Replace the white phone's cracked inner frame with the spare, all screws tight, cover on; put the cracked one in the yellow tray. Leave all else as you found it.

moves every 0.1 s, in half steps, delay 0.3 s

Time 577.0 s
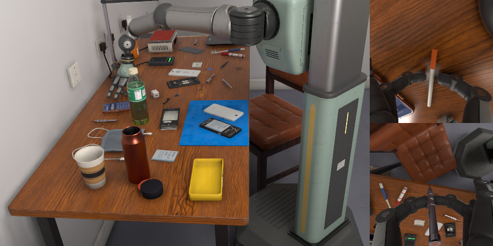C530 R586635721500600500513500401005t500487629i523581644m500510631r477581644e657550707 L420688662490599488560516579021t500520628i523398630m500482631r477397629e476592617

hold
L502490497
L504480498t500501501
L503472495t500499500
L503466495t500497500
L503462495
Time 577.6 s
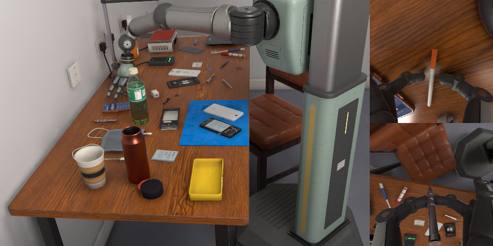C530 R586635721500600500513500401005t500487629i523581644m500510631r477581644e657550707 L420686662490599488560515578022t500522629i523398629m500482631r477397629e476591617

L502466497
L502478497
hold
hold
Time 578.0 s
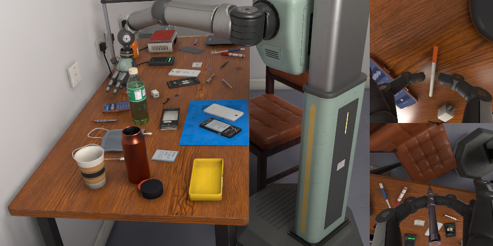C530 R586635721500600500513500401005t500487629i523581644m500510631r477581644e657550707 L420680662490599488560515579020t500520629i523398629m500482631r477397629e475585615

hold
Lt500502502i500501501m500498502r500501501
Lt500513511i500508506m500487511r500508506
Lt500531518i500518513m500466518r500518513
Lt500545515i500524515m500457514r500524515
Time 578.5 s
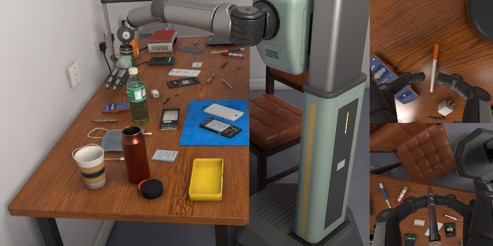C530 R586635721500600500513500401005t500487629i523581644m500510631r477581644e657550707 L420678662490599488560516579020t500519629i523398629m500482631r477398629e475585615

Lt500542507i500521512m500462505r500521512
Lt500527500
Lt500516497m500487498
Lt500507497m500493498
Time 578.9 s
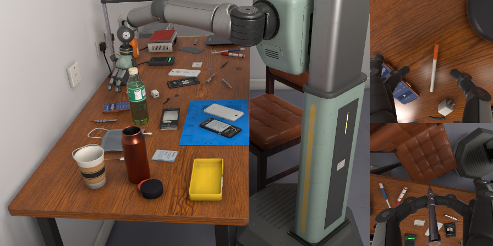C530 R586635721500600500513500401005t500487629i523581644m500510631r477581644e657550707 L420678662490599488560516579112t500565648i523422645m500435649r477422645e475585616

hold
L518486492500486500500t500499499i500504500m500503499r500504500
L552464487503464499500t500495499i500507500m500507500r500508500
L575446484504448500500t500492500i500510500m500510500r500510500
